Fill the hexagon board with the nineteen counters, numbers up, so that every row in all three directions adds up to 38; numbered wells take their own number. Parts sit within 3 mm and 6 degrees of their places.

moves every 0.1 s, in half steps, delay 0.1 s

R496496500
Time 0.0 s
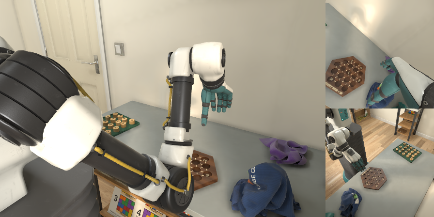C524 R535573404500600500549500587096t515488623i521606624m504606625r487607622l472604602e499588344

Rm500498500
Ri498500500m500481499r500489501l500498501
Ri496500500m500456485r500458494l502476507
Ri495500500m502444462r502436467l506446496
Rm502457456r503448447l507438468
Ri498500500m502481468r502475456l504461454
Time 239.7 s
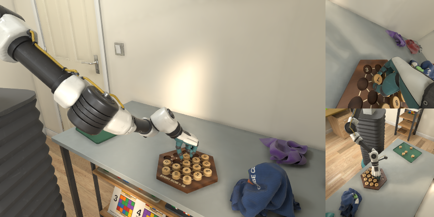C524 R522637439500600500596500527016t516524624i515566626m506545562r490543556l478542550e454554373

R498496502500502500500t501510498i501490497
Rt500503499i500497499
R498494500500502500500t500499500i500501500
R498490500t500497500i500503500
R498484500t500495500i500505500
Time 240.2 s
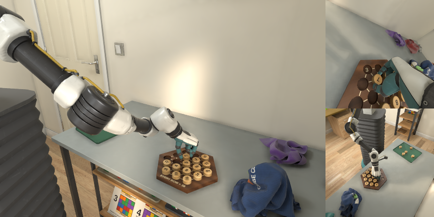C524 R522636439500600500597500526019t515522624i515568626m506545562r490543556l478542550e454553373

R498478502t500491500i500511500m500499505r500498504l500498504
R498472500t500495500i500509500m500499506l500499503
R498470502i500505500m500501507r500498507l501498506
R493470505t500501500m500500506l500499502
R487474515m500500505l501498503
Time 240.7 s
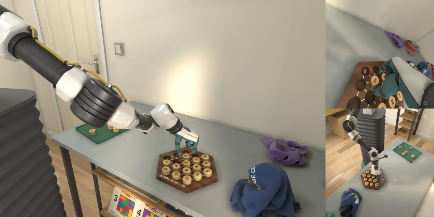C524 R522631439500600500597500526030t515516624i515577626m506545570r490541562l478540556e458547371

R473480528m500499504r500500502l501499503
R460488547500502500500r500500502l501500504
R439494569r500500502l500500502
R426496586500502500500l500500501
R413496598500502500500r500499501
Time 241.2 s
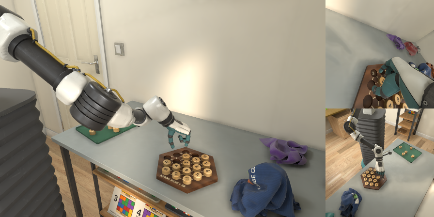C524 R513629449500600500597500525029t515517624i515577626m506544574r490541565l479539559e456551373

R408496604
R406498608500502500500
R406498608
R406498608498504500500
R408498606
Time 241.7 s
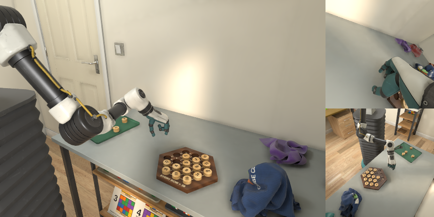C524 R491629474500600500597500523029t515517624i515577626m506544574r490540566l479539559e437574391

R408498606500502500500
R406498606500502500500
R406498606
R406498606500502500500
R406500606502502500500
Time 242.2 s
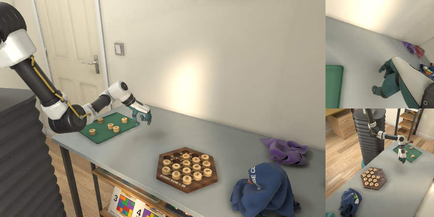C524 R469629500500600499598500521029t515517624i515577626m506544574r490540566l479539559e414582418

R406504606502504500500
R413508596
R422510587
R437510571
R449510556500502500500
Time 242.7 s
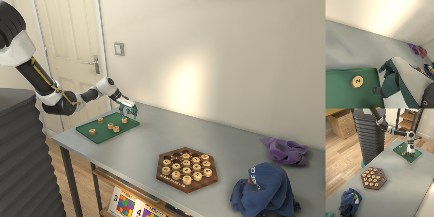C524 R448631523500600500598500519029t515517624i515577626m506544574r490540566l479539559e399576441

R462508539
R471504528
R480502518
R487500511
R493498505
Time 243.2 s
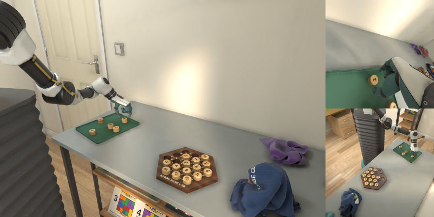C524 R441633532500600499598500518029t515517624i515577626m506544574r490540566l479539559e394569452

hold
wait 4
R498496496
hold
hold
R498498498
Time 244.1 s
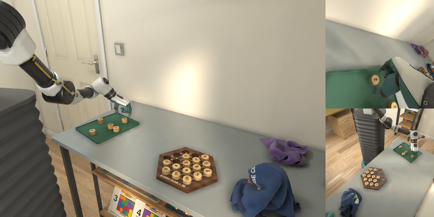C524 R441633532500600500598500518029t515517624i515577626m506544574r490540566l479539559e394569452

hold
hold
R498506500t500505500i500494500
R498516500
R498520498i500494500
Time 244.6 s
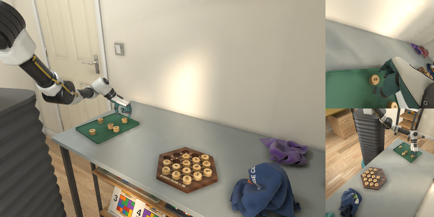C524 R441634532500600500598500518027t515517624i515576626m506544574r490540566l479539559e394569452

R498516498t500504500i500494500
R498508500t500504500i500494500
R498502500i500494500
R498498498502502500500t499504500i500493500
R498498498t500504499i501495498
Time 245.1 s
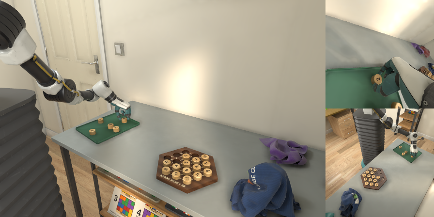C524 R441638532500600500598500518017t515523625i515567626m506544574r490540566l479539559e395567453

R498498498500502500500t500509498i501491497m500500498r500501498l500501498
Rt502514497i502487496m500500497r500500497l501500497
Rt501513497i501488497
Rt501514497i501487497m500500497r500500497l501501497
Rt501513497m500500497r500500497l501500498
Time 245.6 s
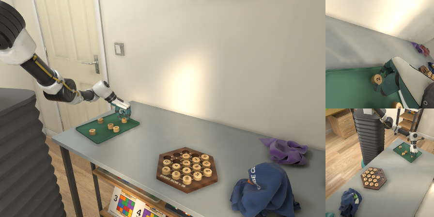C524 R441638532500600500599500517015t515524624i515566625m506544571r490540563l479539557e395567453

R498492498m500500497l500500498
R498480498i502487496m500500497r500500497l500500498
R499468494
R503456490m500500497r500501497l500501498
R512454479500502498500
